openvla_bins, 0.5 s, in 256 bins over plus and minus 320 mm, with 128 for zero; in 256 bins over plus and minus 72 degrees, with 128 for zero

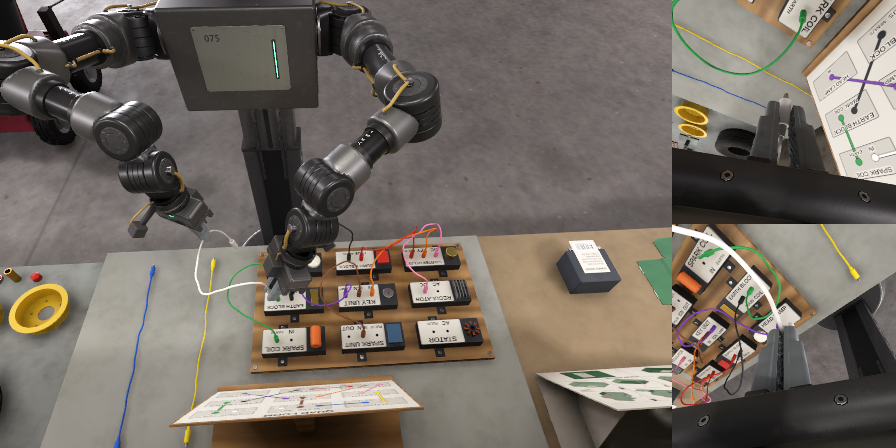R -288 23 879, 19 54 82, -88 -28 39, 2. L -134 141 843, -44 66 61, 37 75 -54, 11. Base. Camera 1032, 0 -62 -79

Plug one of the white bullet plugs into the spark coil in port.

146 156 115 151 172 173 0 141 167 154 124 135 146 0 128 128 128
